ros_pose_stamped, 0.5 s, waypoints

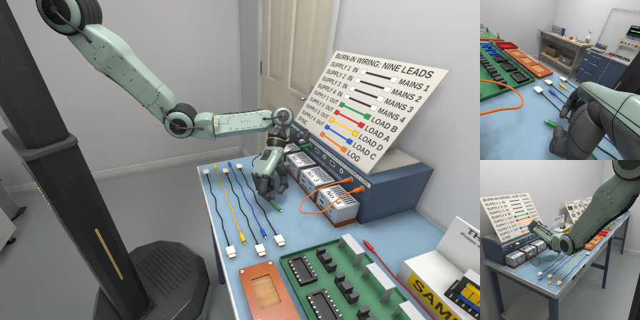R 304 -536 38, -7 -35 -93, -98 19 0, 9, tips 22 36 129, 23 76 131, 8 52 89, -14 48 80. Base. Camera -209 -826 547, 64 55 -53, 63 -77 -4
pose: {position: {x: 0.3045, y: -0.5364, z: 0.0377}, orientation: {x: 0.626, y: -0.758, z: 0.116, w: 0.140}}
gripper: {position: 0.0089}
thumb: {thumb_x: 0.0223, thumb_y: 0.0364, thumb_z: 0.1285}
index: {index_x: 0.0234, index_y: 0.0764, index_z: 0.1310}
middle: {middle_x: 0.0083, middle_y: 0.0524, middle_z: 0.0890}
ring: {ring_x: -0.0138, ring_y: 0.0480, ring_z: 0.0796}
base: {forward: 0.0000, left: 0.0000, turn_left: 0.000}

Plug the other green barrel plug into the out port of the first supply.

pose: {position: {x: 0.2915, y: -0.5461, z: -0.0025}, orientation: {x: 0.620, y: -0.763, z: 0.115, w: 0.143}}
gripper: {position: 0.0092}
thumb: {thumb_x: 0.0218, thumb_y: 0.0359, thumb_z: 0.1283}
index: {index_x: 0.0234, index_y: 0.0763, index_z: 0.1309}
middle: {middle_x: 0.0083, middle_y: 0.0524, middle_z: 0.0886}
ring: {ring_x: -0.0138, ring_y: 0.0480, ring_z: 0.0793}
base: {forward: 0.0001, left: 0.0000, turn_left: 0.000}
